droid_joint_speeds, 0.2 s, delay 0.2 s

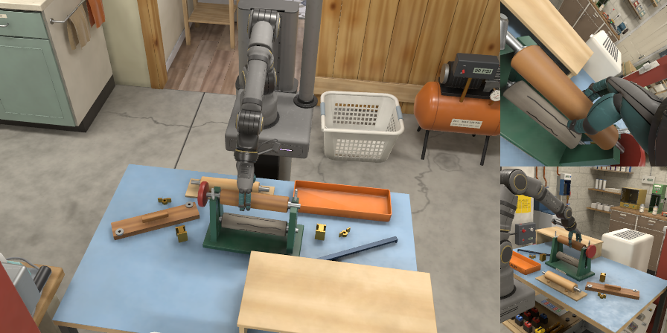R joints -21 15 -19 108 2 21 5, 545 40 1020, 0 0 -100, 100 -4 0, 35, tips 13 14 105, 20 61 105, 5 61 106. Torso joints 578. Base. Camera 1471 199 2024, -72 -12 -68, -16 99 0

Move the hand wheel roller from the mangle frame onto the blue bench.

[0.28, 0.07, -0.01, -0.65, 0.25, 0.56, -0.43, 0.76, 0.000, 0.000, 0.000, 0.000, 0.000, 0.000, 0.000, 0.000, 0.000, 0.000, 0.000, 0.000, 0.00]
